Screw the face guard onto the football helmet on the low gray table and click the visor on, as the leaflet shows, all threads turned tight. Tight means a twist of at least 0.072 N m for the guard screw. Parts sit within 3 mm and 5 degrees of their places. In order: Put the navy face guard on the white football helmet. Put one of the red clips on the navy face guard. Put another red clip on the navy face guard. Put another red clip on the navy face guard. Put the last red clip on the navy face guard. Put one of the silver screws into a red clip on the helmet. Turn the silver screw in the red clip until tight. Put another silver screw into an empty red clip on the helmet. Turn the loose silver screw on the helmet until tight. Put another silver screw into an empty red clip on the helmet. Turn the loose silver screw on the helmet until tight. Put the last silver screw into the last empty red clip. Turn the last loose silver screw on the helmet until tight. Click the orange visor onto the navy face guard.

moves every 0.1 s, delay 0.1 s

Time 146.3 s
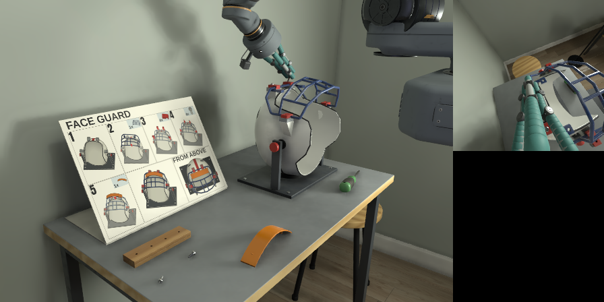C518 R547534562560564548579462452011e534462484

R500500500500500500497
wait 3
R500501499499500500500
hold
R500502499
hold
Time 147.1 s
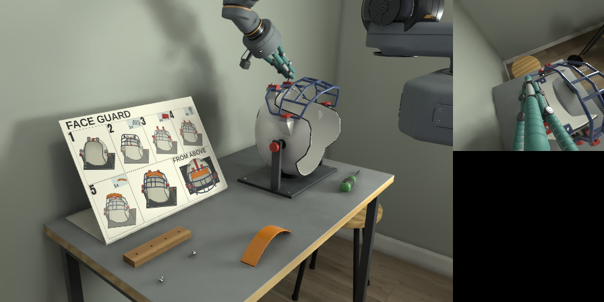C518 R547534562560564548579462453011e534462484

R499502499
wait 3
R498501499
hold
hold
R499501500
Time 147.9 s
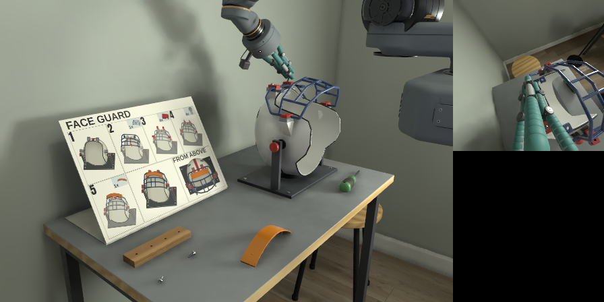C518 R546535561560564548579461453011e534463484

hold
R500501500
R500502500
R500502499
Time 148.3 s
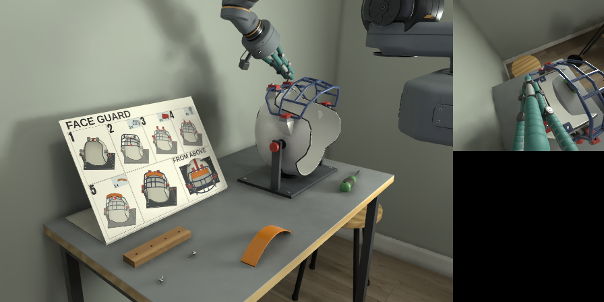C518 R546535561560564548579462453011e534463484

hold
R499501500
hold
R500501500
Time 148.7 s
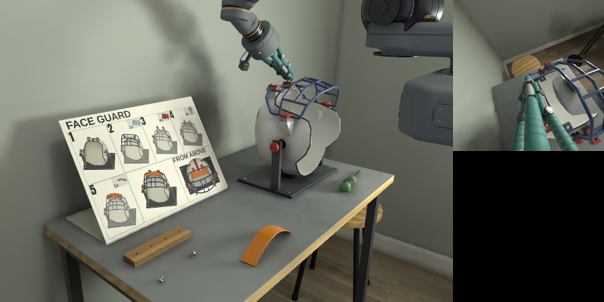C518 R546535561560564548579462453011e534463484

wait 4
R500502500
hold
R499501499
hold
R499502499
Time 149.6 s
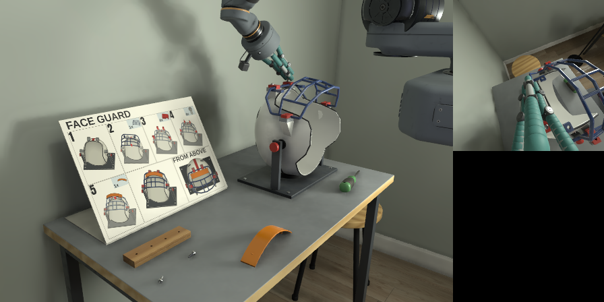C518 R546535561560564548579462453011e534463484

hold
R498501498
hold
R497502498
R497501497
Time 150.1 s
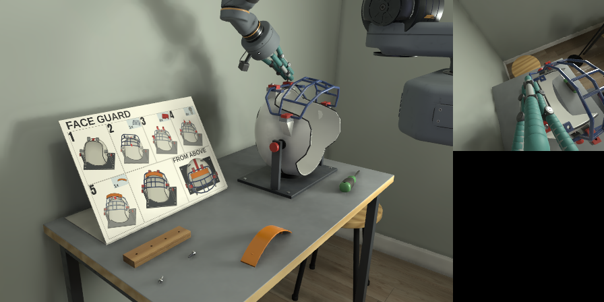C518 R546535561560564548579462452011e533463483

R496501497
hold
R497501498
hold
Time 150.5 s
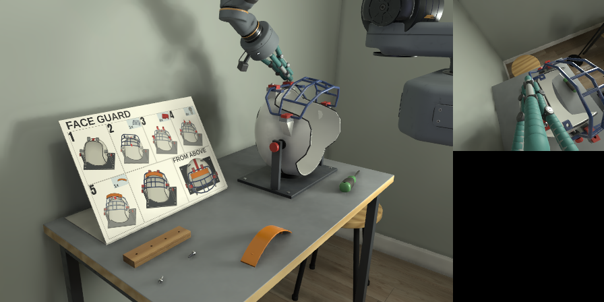C518 R545536560560564548579461452011e533463483

hold
hold
R499500500
R500500500500500501510
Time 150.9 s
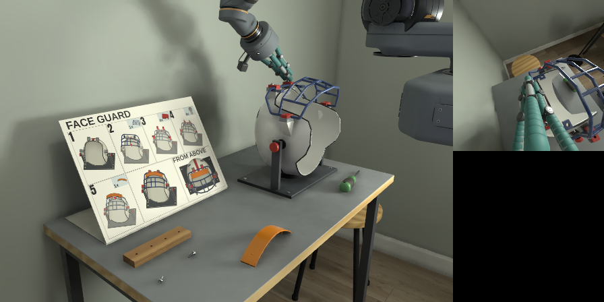C518 R545536560560564548579461453011e533463483

R500500500500500500508
R500500500500500500500
hold
hold
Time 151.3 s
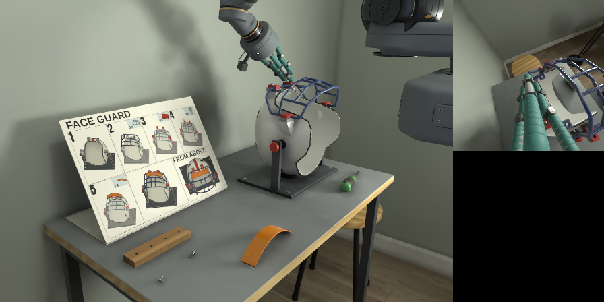C518 R545536560560564548579462453019e533463483

R500499500
R499497500
R497494499498498499500
R496490497494495498500
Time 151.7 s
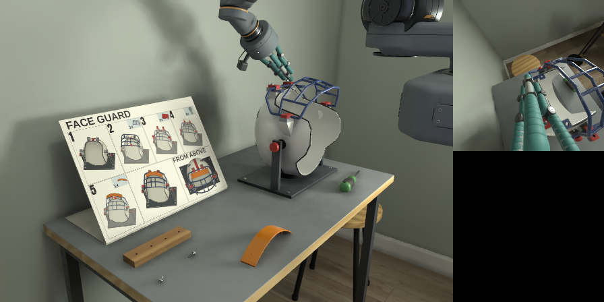C518 R545534560559565548580461454019e533462483

R496490497487488495500
R497491498479480493500
R498493499474474492500
R499495499472470491500
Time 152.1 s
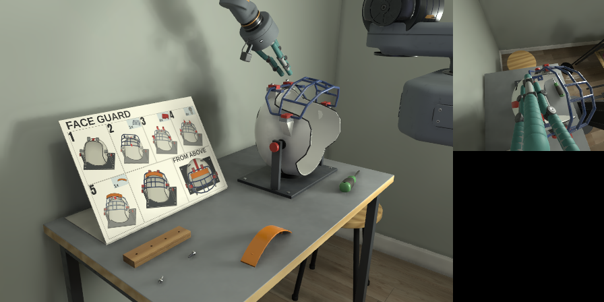C518 R543531559554572544583445490019e537457483

R499496499471468492500
R499496500472467493500
R501496501474466494500
R502497502475465496500
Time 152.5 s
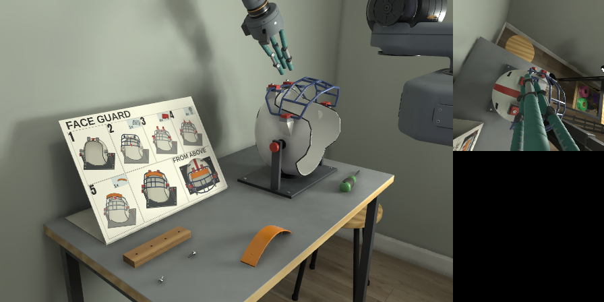C518 R543529559543583535565445552019e544452486

R503499502476464497500
R503500502477463498500
R503501502479462499500
R503502503481461500500
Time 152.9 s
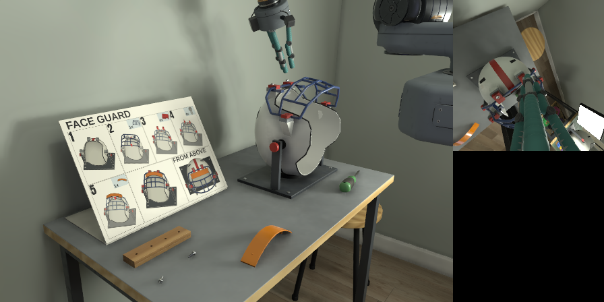C518 R544529559529592524522469592019e553451492

R503502502482461501500
R502503502483460502500
R502505501485459503500
R501506501487459504500
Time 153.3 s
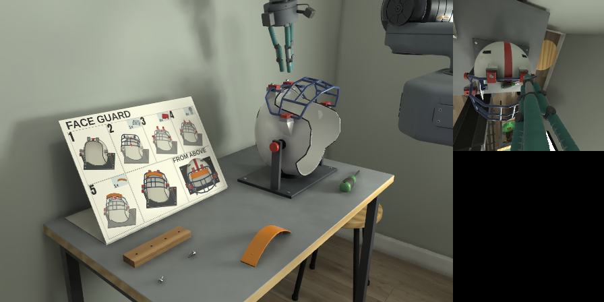C518 R545530560514598512458495590019e561453498

R501506500488459505500
R500506500490459506500
R500506500492463506500
R499505500494470505500
